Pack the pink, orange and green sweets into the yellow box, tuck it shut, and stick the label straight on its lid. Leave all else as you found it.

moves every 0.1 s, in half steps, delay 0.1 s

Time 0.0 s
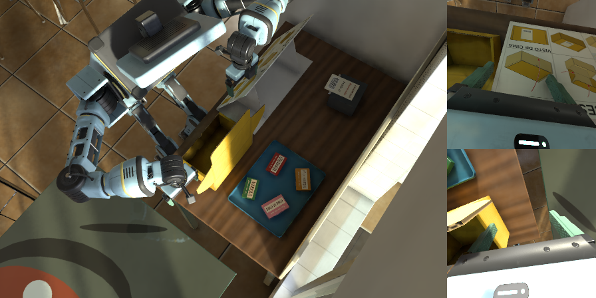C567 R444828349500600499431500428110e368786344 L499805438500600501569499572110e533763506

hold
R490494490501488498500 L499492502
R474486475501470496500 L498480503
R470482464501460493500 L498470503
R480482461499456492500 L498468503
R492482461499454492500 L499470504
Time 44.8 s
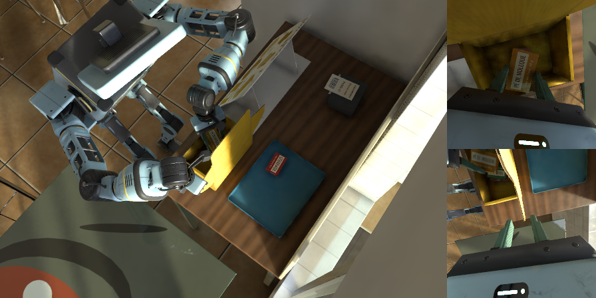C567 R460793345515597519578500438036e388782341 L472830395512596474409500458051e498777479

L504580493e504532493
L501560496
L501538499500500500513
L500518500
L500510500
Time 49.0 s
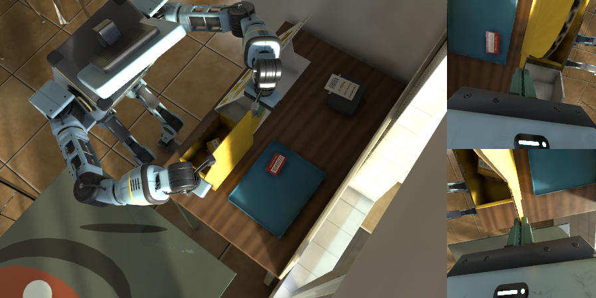C567 R462806347515597519579500439002e384784338 L511805407487598484421500561002e501777487

hold
hold
hold
R493500507500516500500 L496500504500482500500
R488500513500536500500 L490500507500464500500
R484500520500550500500 L485500507500450500500
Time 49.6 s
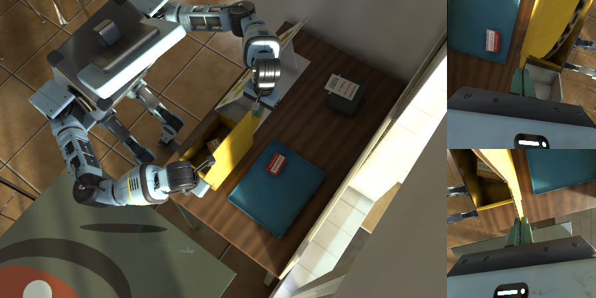C567 R461807348516597518573500432002e383785338 L510806407489598483416500554002e501777488

R482500525501560501500e469498487 L482500508501440501500
R484500529501566501500e474490489 L479500505501434501500e499484524
R488500530501568501500e483488495 L477500503501430501500
R492500531501570501500 L476500499501430501500
R497500533501570501500 L476500496501430501500
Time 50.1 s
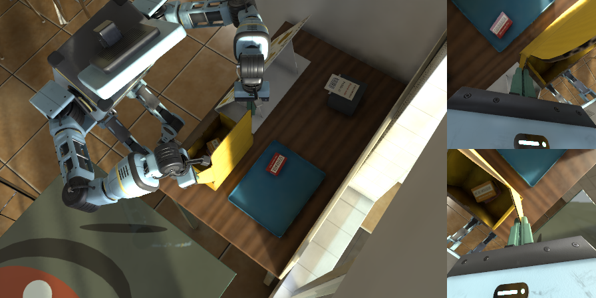C567 R457807355524597506524500403002e375784335 L505806409501598479400500498002e502774494

R500502535500570500500 L476502494499430501500
R501502537498568496500 L474502492497432500500
R501504537497566492500 L471504492493434496500
R502508535497564489500e514480511 L470506494490436493500
R502510535495560485500e513484510 L469508495486440492500
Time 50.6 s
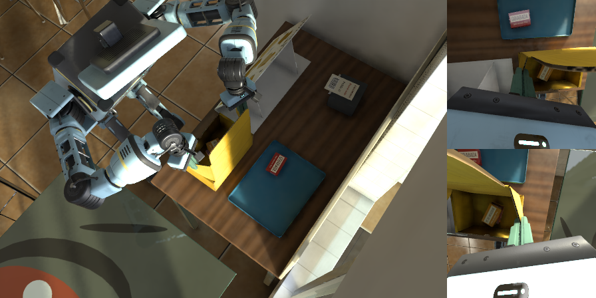C567 R457807365526596487460499408002e378780336 L498806408517597480421501438002e500769494

R499514533494550480500 L470512499483450489500
R492518526489530476500 L473516505480468484500
R484520520485512475500 L475520512481488479500
R481524517481502474500 L475524515480500475500
R479526516481496474500 L476526519481502474500
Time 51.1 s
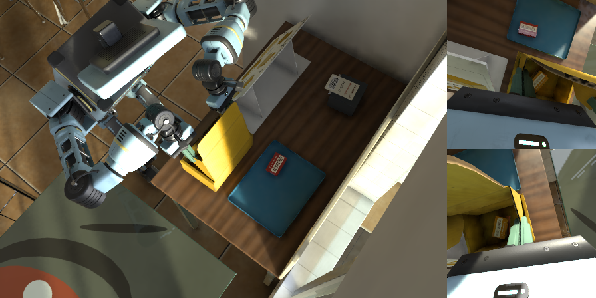C567 R455812372540586467434502425002e379779337 L491809409539587471444498417002e499766496

R482526513482494478500 L481526517484504476500
R485522510484496482522 L485524513488504481500
R490514507491496489500 L489518509493502487500
R494508503497498494500 L496512504497502494500
L499508501e499496501
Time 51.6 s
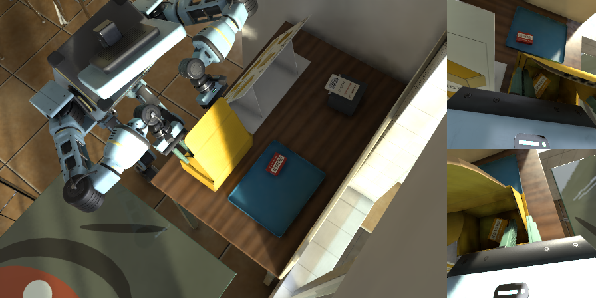C567 R451817374555571457437502422024e376782335 L487814413554573459441498419002e500767499

hold
hold
hold
hold
R478478506e490480502
R458456510503500500508e474468498
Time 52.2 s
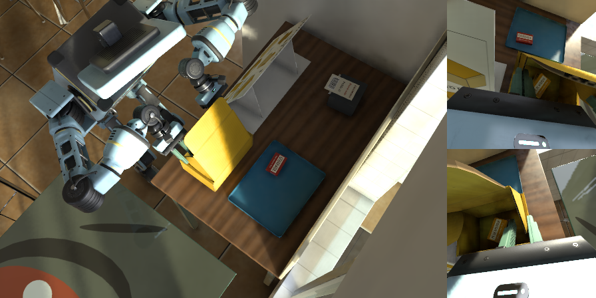C567 R451818374556571457437503422024e376783335 L487814413554573458441498419002e500767500

R456456497518500498500
R467468480538502495500
R481474476555504491500
R494474480563504491500
R502474486568504493500
